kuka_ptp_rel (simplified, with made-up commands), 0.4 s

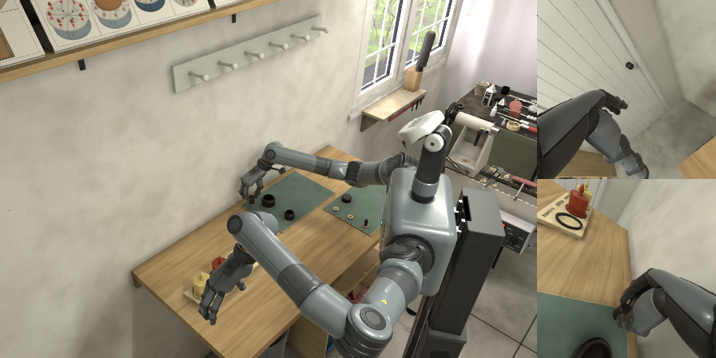R joints 27 44 -7 71 68 -68 -41, 640 -409 949, 0 0 -100, 79 61 0, 18, tips 16 30 123, 25 65 125, 6 65 124, -14 43 56. L joints 76 96 -59 112 -108 97 -92, 508 339 1230, 0 -1 -100, -56 -83 1, 96, tips 17 13 122, 29 -106 123, 6 -107 125, -18 -107 121. Torso joints 773. Camera 237 1042 2169, 18 -78 -60, -97 -24 2

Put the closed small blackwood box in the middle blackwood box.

R: PTP_REL {A1 -13.58, A2 4.78, A3 6.76, A4 19.51, A5 5.09, A6 -6.14, A7 0.63}
R: GRIP(3.3)
L: PTP_REL {A1 0.01, A2 -0.08, A3 -0.01, A4 -0.07, A5 -0.03, A6 0.03, A7 -0.01}
